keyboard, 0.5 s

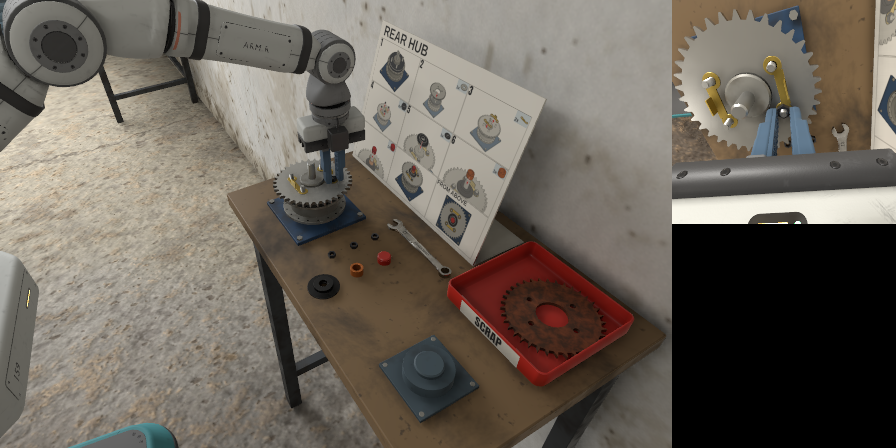R -27 509 741, 0 100 0, 94 0 35, 12. Base. Camera 605, -3 65 76, 100 4 0

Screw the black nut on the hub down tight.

> a4 w1 k1 e57 x3
